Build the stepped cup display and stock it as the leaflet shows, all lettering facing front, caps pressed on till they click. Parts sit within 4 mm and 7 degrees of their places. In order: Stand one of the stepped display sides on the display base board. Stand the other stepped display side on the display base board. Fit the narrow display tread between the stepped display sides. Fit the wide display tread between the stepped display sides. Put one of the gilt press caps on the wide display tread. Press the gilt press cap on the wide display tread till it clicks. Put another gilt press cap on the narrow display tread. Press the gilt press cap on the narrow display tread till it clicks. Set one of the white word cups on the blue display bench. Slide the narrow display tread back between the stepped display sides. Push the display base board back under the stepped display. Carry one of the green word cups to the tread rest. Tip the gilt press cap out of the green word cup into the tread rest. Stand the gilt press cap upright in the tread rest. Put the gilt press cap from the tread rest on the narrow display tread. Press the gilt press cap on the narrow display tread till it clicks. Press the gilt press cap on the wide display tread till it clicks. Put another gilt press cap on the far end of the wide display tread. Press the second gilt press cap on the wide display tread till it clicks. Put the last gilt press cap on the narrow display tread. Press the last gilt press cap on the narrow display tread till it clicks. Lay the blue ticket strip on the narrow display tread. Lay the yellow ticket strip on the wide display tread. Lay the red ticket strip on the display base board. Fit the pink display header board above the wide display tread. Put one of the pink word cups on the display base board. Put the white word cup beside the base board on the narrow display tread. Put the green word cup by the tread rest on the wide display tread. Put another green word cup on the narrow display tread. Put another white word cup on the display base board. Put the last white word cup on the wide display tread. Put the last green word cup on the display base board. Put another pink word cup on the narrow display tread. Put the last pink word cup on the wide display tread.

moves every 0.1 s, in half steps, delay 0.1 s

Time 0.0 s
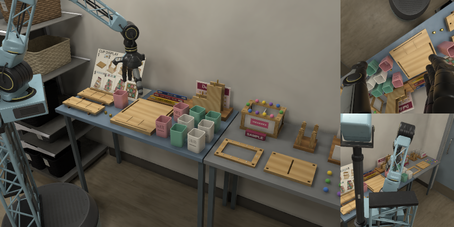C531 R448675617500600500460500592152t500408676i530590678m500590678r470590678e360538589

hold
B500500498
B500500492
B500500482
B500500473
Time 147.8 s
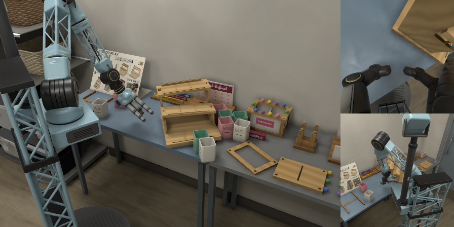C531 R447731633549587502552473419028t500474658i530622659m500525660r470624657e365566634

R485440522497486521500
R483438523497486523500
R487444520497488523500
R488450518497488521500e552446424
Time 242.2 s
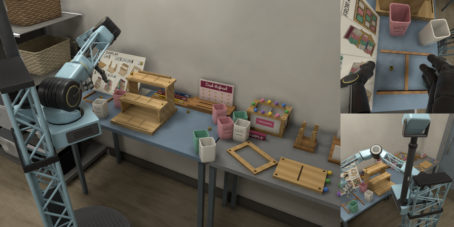C531 R373721721535588467449488415129t500424679i530597674m500576680r470593675e413617658

Ri500514491r500519488
Rt500493498i500510492r500509493
Rr500506495
Rt500499499m500498500
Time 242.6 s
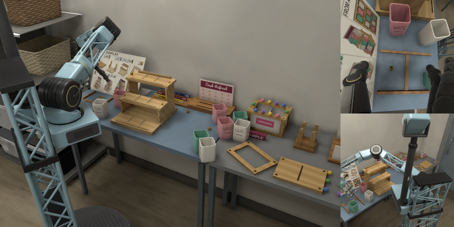C531 R373721721535588467449488415152t500410677i530622660m500590678r470621660e413617658

R500502498t500504499m500494500
R500506498498500498500t500508500m500492500
R500508498t500510500m500490500
R498508500498498498500t500510500m500490500
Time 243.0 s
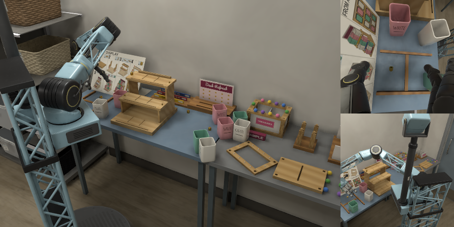C531 R373722721536587466449488415145t500414676i530624657m500583678r470624657e413618659

R500508498499498496500t500509500m500490500
R498508498499500496500t500507499m500490499
R498508498t500506499m500489499
R500506500498500498500t500506500m500489500
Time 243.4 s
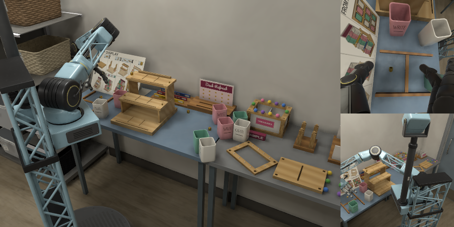C531 R372724721538586466449488415122t500425676i530624657m500570678r470624657e411619659

R500506500497500496500t500507500m500489500
R498506498t500508500m500489500
R498508498499498496500t500509500m500489500
R500506498t500509500m500489500
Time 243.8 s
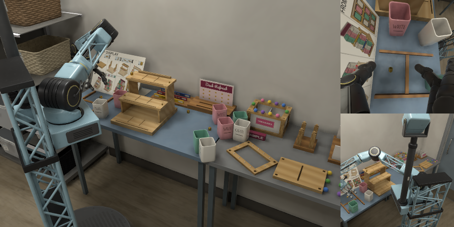C531 R372725721539585465449488415101t500432676i530624657m500556678r470624657e409621660

R498508498498500498500t500509500m500488495
R500508498498500498500t500509500m500488490
R500508498497500496500t500509500m500489486
R498506498t500509500m500490487
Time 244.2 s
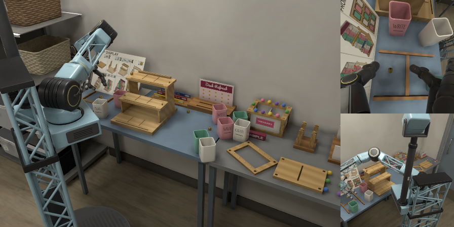C531 R372727720541584464450488414076t500442676i530624657m500541671r470624657e407622661

R498508498500500498500t500509499m500490492
R500508500499500496500t500510494m500491496
R500508500t500511489m500498499
R498506498498498498500t500511485m500497499
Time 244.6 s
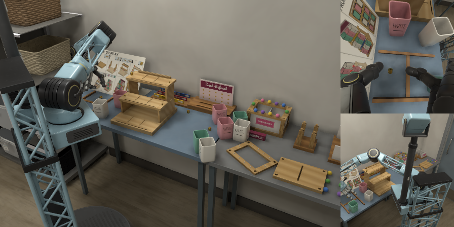C531 R372729720543582463449488415053t500453673i530624657m500529660r470624657e405623662

R500506498498498498500t500510487m500498500
R500506498497500496500t500510491m500497500
R498508498t500508496
R498508498499500496500t500501502m500498499
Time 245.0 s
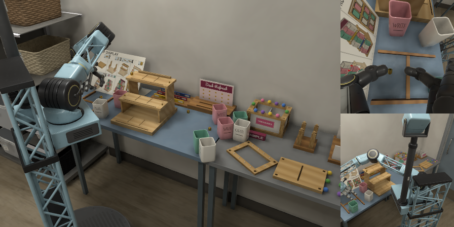C531 R371730720545581462449488415036t500468657i530624657m500527660r470624657e403626663

R500506498t500500503i500496503m500489496r500496504
R498506500498498498500t500496500i500500499m500501500r500501500
R500508500498500498500t500501499i500501499m500502501
R500510498497500496500t500504498
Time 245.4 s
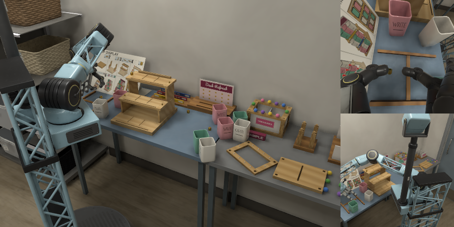C531 R371732720546580461450488414033t500467659i530622658m500523659r470624658e402626663

R500508498
R498508500499498496500
R500510502500500498500t500502500e496514503
R500516502e500518502
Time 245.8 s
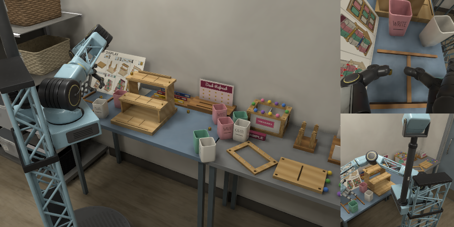C531 R371734720548578461450488415032t500471658i530625657m500526660r470624658e400629664

R505516503
R502516502
R500518502
R503518504
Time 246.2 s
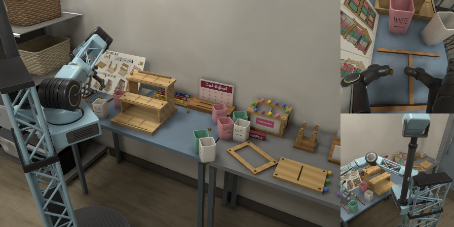C531 R371737721548578460449488415031t500471658i530625657m500526660r470624658e400632664

R505516503
R503516504
R503516504
R502516502
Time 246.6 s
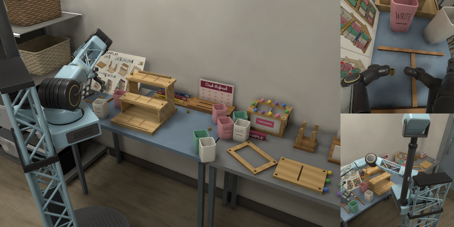C531 R372741722548578460449488415031t500471658i530625657m500526660r470624658e399634665

R502514500
R500512500
R500508500
R500504500
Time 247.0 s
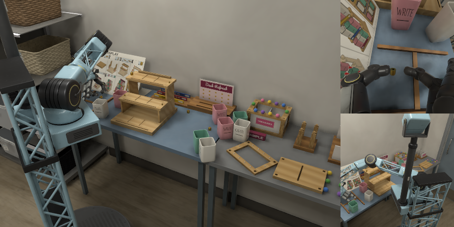C531 R372744722548578460449488415031t500471658i530625657m500526660r470624658e398637665

hold
R500500500
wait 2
R502514502t500501500m500499500
R505530505m500498499
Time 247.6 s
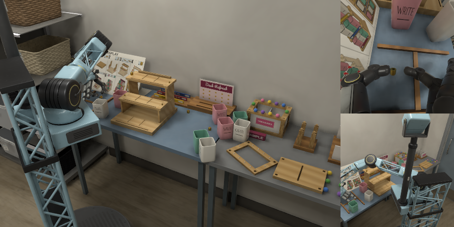C531 R372744722548578461449488415031t500471658i530625657m500526660r470624658e397638665

R505534505t500503499i500496504m500494498r500498502
R503526504t500501500i500500501m500499500r500501499e497528505
R500518502t500503499i500498502m500497499r500499500
R502516500t500501500i500501499m500502501r500502498
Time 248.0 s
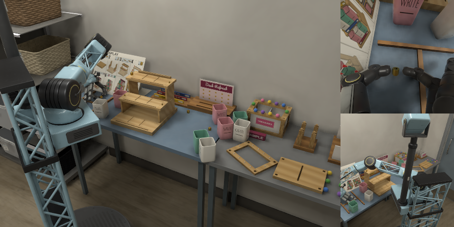C531 R373751723548578460449488415026t500473658i530624658m500523659r470623658e397643666

R500512498500498500500t500500501m500502501r500503497
Ri500502498r500506494
R495510497r500506494
Rt500498502r500506494
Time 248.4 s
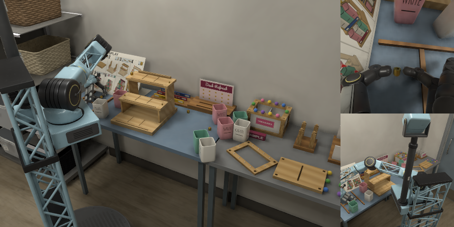C531 R373751724548578461449489414026t500475656i530623659m500524660r470623659e396643666

R495508497t500500502m500499500r500502498
R497504496t500503501m500495500
R497502496
R497500496t500504501m500495500
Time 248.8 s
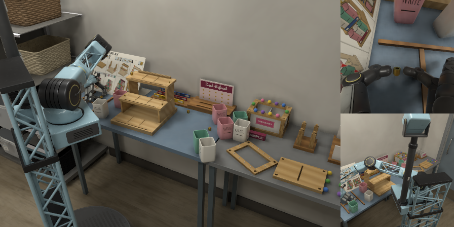C531 R373751724548578461450489414023t500476657i530622659m500522660r470623659e396643666

Rt500503501m500495500r500502498
R502502498t500503501m500495500
Rt500503500m500495500
Rt500500501m500499500
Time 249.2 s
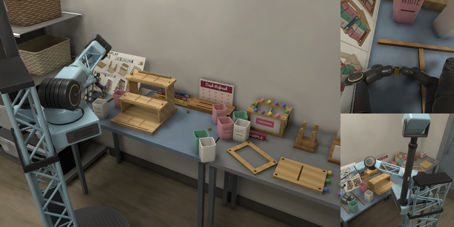C531 R373751723548578461450488414015t500479658i530622659m500517660r470622659e396643666

Rt500500499i500501499m500498498r500502498
Rt500501499i500497502m500495497r500498502
Ri500494505r500494505
R500500498t500502499i500494505r500493506
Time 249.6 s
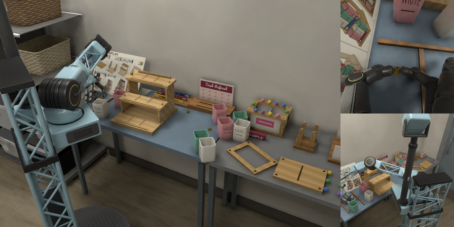C531 R373751723548578461450488414013t500479657i530619662m500516659r470621660e396643666

R500494498i500496503r500492506
R500488498i500497502r500492506
R500482498m500496499
R500482498i500497502r500498502
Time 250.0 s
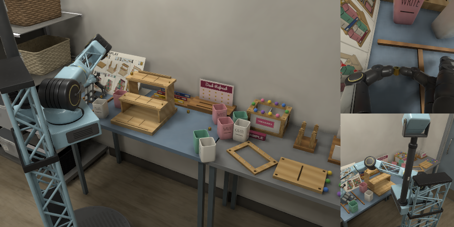C531 R373750723548578460450487414012t500479657i530613667m500515659r470613666e397642666

R500484498t500502500i500497502
R500486498t500501500i500498501m500498499r500504497
Ri500501499r500504497
R500496498i500501499
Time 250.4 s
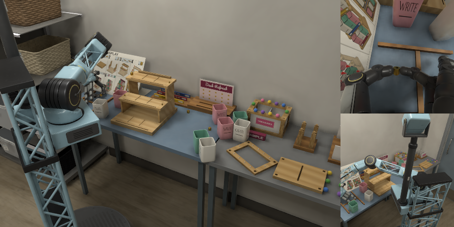C531 R373747723548578461450488414012t500479658i530609669m500515660r470611668e397639666

Ri500500499
hold
R500498500
R500490500
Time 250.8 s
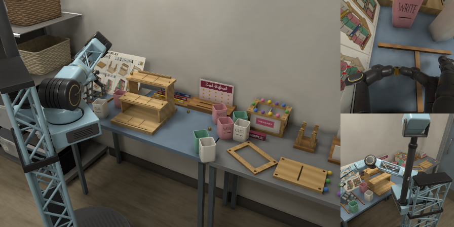C531 R372746722548578461450488414013t500479658i530609668m500515660r470614666e397639666

R500480500500502502500
R502474500505506509500
R504472499509508519500
R506470499512512527500e580462477
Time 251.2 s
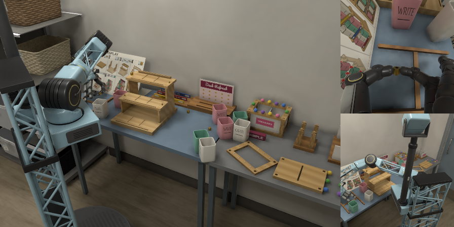C531 R372743723546580461449488415013t500479658i530609668m500515660r470614666e399636665

R504468499516514530500e593464471
R502464500519514532500t500503499m500497499
R502464498517514534500i500499501m500496499
R504464499519514534500i500497502m500496498r500499501
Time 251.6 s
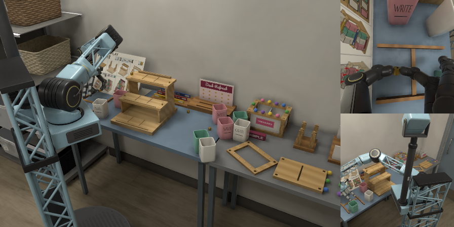C531 R372736722523592469444486418012t500479658i530609668m500515660r470614666e421626658

R504466499519516534500t500503499i500495503m500495498r500497502
R500464500521516533500i500494504
R498466500521514531500i500494503r500498501
R496468503523514531500i500496503m500495498r500497502e586490448
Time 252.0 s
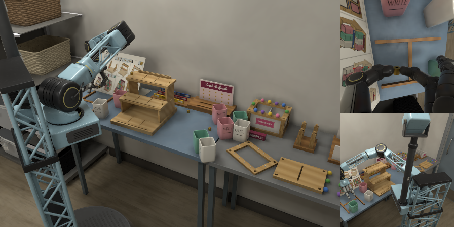C531 R372729723499598481439484423012t500480658i530604671m500515660r470611668e439620648

R492470503523514531500i500497502r500496502e584502448
R489478506523516531500
R483488508524516529500r500496502
R483506506526514529500r500495503
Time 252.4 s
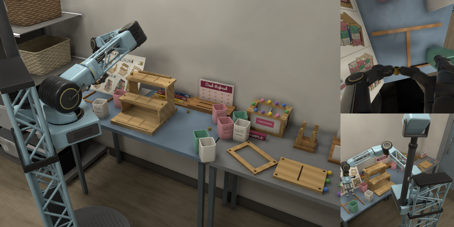C531 R370724724480598496435483426012t500480658i530601674m500515660r470607670e451619641

R488520504526514529500
R494530501526514529500
R498534500528514526500
R498534498530514526500e554538456
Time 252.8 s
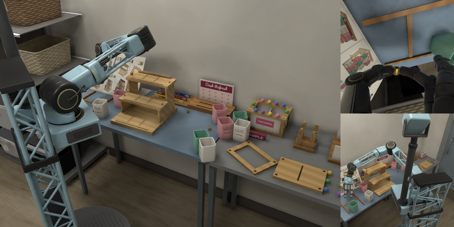C531 R367728725461590518430484431012t500480658i530601674m500515660r470602673e465625630

R499534496530514524500e549536459
R501534496530514524500e536524467
R499534496529512522500e523508477
R501528494523510519500e520518481
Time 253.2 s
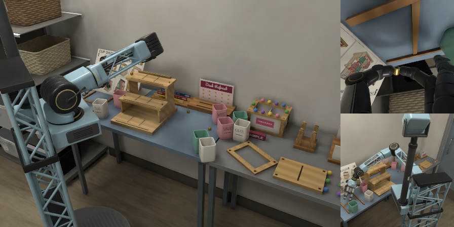C531 R366735726450577540426485435012t500480658i530601674m500515660r470602673e472630624

R499520492518508514500e529550476
R499520496514506510500
R500526498m500496498
R500530500t500502499i500504498m500497498r500503498
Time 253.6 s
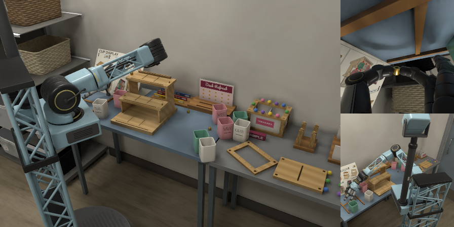C531 R366739725446568550424486437012t500480658i530601674m500515660r470602673e477638620

R500524500502500502500i500506496r500505497
R500514500i500507496r500506496
R502506500i500506496r500505497
hold
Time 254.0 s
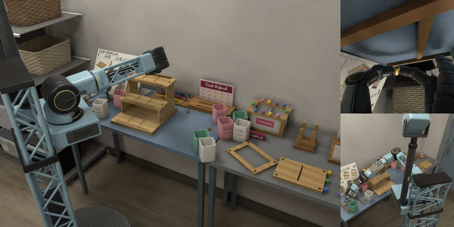C531 R366744725445566552424486437012t500480658i530606671m500515660r470606671e478646619

hold
Rr500502499
Ri500504497r500504497
hold
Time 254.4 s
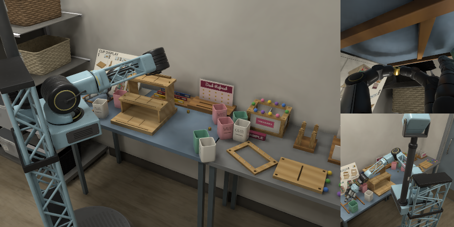C531 R366744725445566552424486437012t500480658i530610668m500515660r470610668e478646619

Ri500504497r500504497
Ri500504497r500504497
Ri500504497r500504497
Ri500504497r500504497
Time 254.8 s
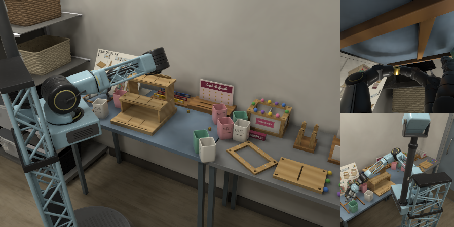C531 R366744725445566552424486437012t500480658i530614665m500515660r470614665e478646619

Ri500504497r500504497
hold
hold
hold
R502516502
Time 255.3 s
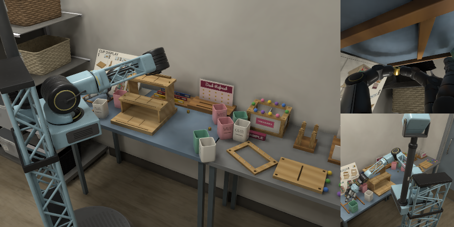C531 R366744725445566552424486437012t500480658i530618662m500515660r470619662e478646619

R503530504
R503532504
R500522502
R502514500
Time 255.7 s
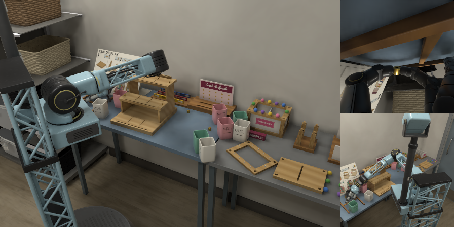C531 R366749726445566552424486437012t500480658i530619661m500515660r470619662e478649620

hold
hold
hold
R502502502
R502504500
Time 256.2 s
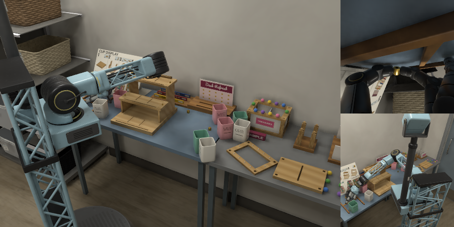C531 R366750726445566552424486437012t500480658i530619661m500515660r470619662e478651620

R500504500
hold
hold
hold
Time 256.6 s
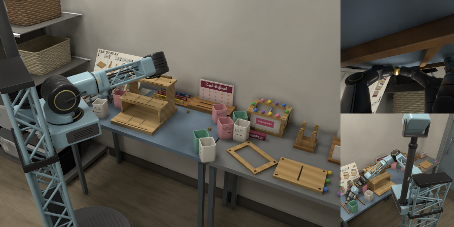C531 R366751726445566552424486437012t500480658i530619661m500515660r470619662e478652620

R500502500
R500504500
hold
Ri500503498r500504497
Ri500503497
Ri500504497r500504497
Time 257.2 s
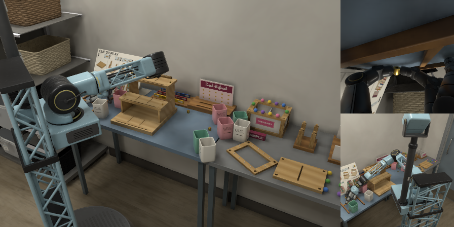C531 R366751726445566552424486437012t500480657i530620661m500515660r470620661e478651620

Rr500503498
Ri500501500
Ri500501499r500501499
Ri500502498
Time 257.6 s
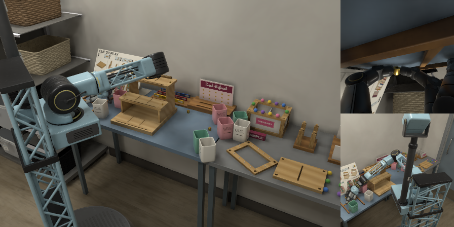C531 R366751726445566552424486437012t500480657i530624658m500515660r470623658e478652620

Ri500502498
Rt500501500
hold
Rm500497499r500501499
Rm500499500
Rt500499500m500501500r500501500
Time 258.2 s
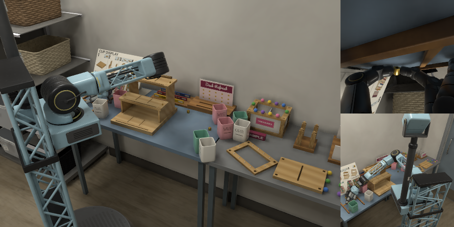C531 R366751726445566552424486437012t500480657i530626656m500515660r470623658e478652620

hold
Rt500498500m500501499
Rt500498500r500501499
Rt500496500m500503499
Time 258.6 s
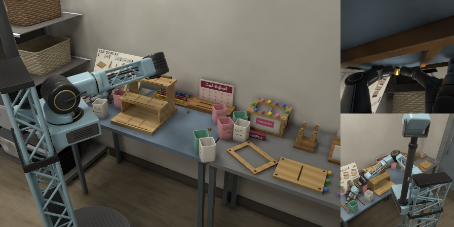C531 R366751726445566552424486437014t500480657i530626656m500517660r470622659e478652620

Rt500492501i500499501m500507500
Rt500491501m500506500r500502498
Rt500492502r500503497
Rt500493502
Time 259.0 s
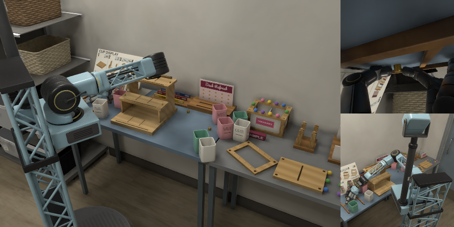C531 R366751726445566552424486437024t500475656i530625656m500522660r470621660e478652619

Rr500504496
Rr500505496
Rt500496503
Rt500497503
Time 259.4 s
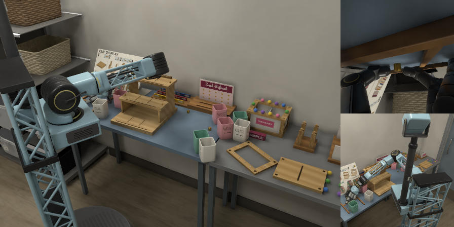C531 R366751726446566552424487437028t500472657i530625657m500524660r470624658e478652619

Rr500501499
hold
R500500502t500494503m500503500
R500482500t500493502m500504500
R500466500498500500500t500493502
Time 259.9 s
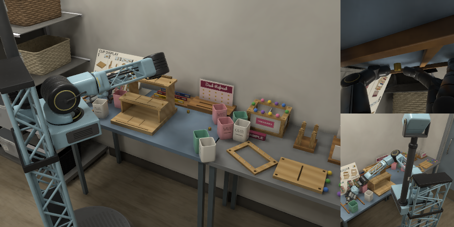C531 R366751726446566552424487437029t500471658i530625657m500524660r470625657e478652619

R498462500495498497500t500499500
R498470500491496493500t500503499
R498476502488494489500e449386541
R501476504488494488500t500503499e450408535
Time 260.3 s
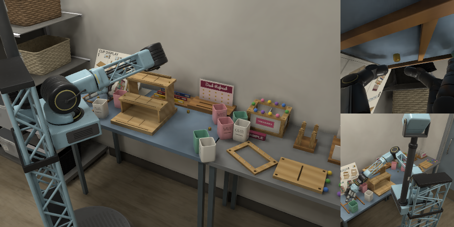C531 R366744726447570548424486436036t500468659i530625657m500527660r470625657e472632625

R500478502488496488500
R498478502486494488500
R498474500482492484500e485484510
R498464500477490479500e471472520
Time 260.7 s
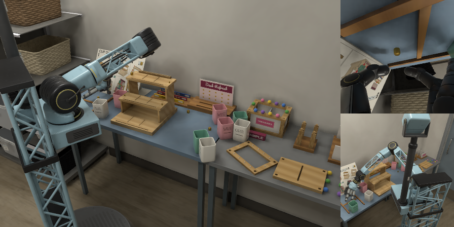C531 R366740726451577541425487435035t500469658i530625657m500527660r470625657e467625628

R494458501476488475500t500501500
R496460501476490475500
R502464500476490475500
R502470498478490475500
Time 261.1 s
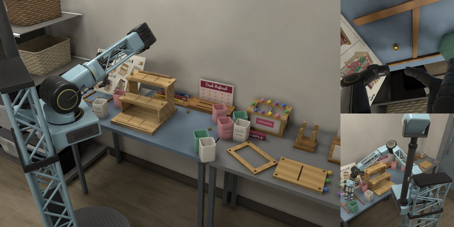C531 R366733726462589525428488431034t500470658i530625657m500528660r470625657e460618632

R501494496478490475500
R501518496480490472500
R500536498480490471500
R498538500480490471500
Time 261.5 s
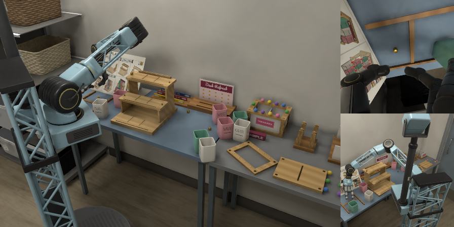C531 R367731725477597508432490428034t500470658i530625657m500528660r470625657e450614639

R498532500485492476500e440518545
R500528500489494481500
R502530500494498489500
R500530500
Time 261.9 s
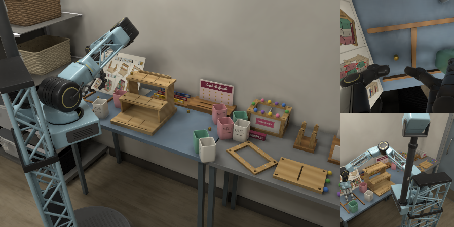C531 R367738724494600495435493424034t500470658i530625657m500528660r470625657e436617649

R500524500500500498500
R500514500
R498506500
R500502500
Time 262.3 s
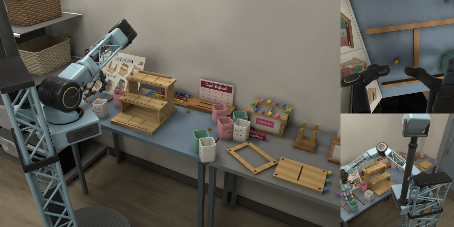C531 R367743725495600495435493424034t500470658i530625657m500528660r470625657e435619650

hold
hold
R501516496t500502500m500498500
R503532492t500501499i500499501m500498499
